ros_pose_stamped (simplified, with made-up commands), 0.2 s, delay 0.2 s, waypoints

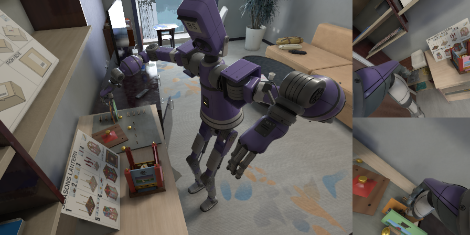R 502 -488 149, 0 1 -100, 97 -23 0, 8, tips 15 35 124, 23 59 126, 6 59 126, -10 40 66. L 300 500 463, 0 0 -100, -100 0 0, 96, tips 15 12 123, 21 -106 124, 4 -106 125, -13 -107 122. Base. Camera 626 695 893, -37 -68 -63, -86 51 -4
right_pose: {position: {x: 0.5023, y: -0.4880, z: 0.1493}, orientation: {x: -0.783, y: -0.622, z: -0.003, w: 0.001}}
right_gripper: {position: 0.0083}
right_thumb: {thumb_x: 0.0154, thumb_y: 0.0352, thumb_z: 0.1245}
right_index: {index_x: 0.0234, index_y: 0.0585, index_z: 0.1256}
right_middle: {middle_x: 0.0062, middle_y: 0.0586, middle_z: 0.1256}
right_ring: {ring_x: -0.0100, ring_y: 0.0402, ring_z: 0.0661}
left_pose: {position: {x: 0.3002, y: 0.4999, z: 0.4626}, orientation: {x: -0.707, y: 0.707, z: 0.000, w: 0.002}}
left_gripper: {position: 0.0960}
left_thumb: {thumb_x: 0.0150, thumb_y: 0.0120, thumb_z: 0.1231}
left_index: {index_x: 0.0211, index_y: -0.1057, index_z: 0.1242}
left_middle: {middle_x: 0.0040, middle_y: -0.1062, middle_z: 0.1253}
left_ring: {ring_x: -0.0125, ring_y: -0.1069, ring_z: 0.1215}
base: {forward: 0.0000, left: 0.0000, turn_left: 0.000}

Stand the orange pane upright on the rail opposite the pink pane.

right_pose: {position: {x: 0.5022, y: -0.4882, z: 0.1401}, orientation: {x: -0.783, y: -0.622, z: 0.002, w: 0.001}}
right_gripper: {position: 0.0081}
right_thumb: {thumb_x: 0.0151, thumb_y: 0.0355, thumb_z: 0.1242}
right_index: {index_x: 0.0234, index_y: 0.0584, index_z: 0.1257}
right_middle: {middle_x: 0.0065, middle_y: 0.0593, middle_z: 0.1248}
right_ring: {ring_x: -0.0100, ring_y: 0.0402, ring_z: 0.0652}
left_pose: {position: {x: 0.2995, y: 0.5003, z: 0.4623}, orientation: {x: -0.707, y: 0.707, z: 0.000, w: 0.000}}
base: {forward: 0.0002, left: -0.0006, turn_left: 0.001}
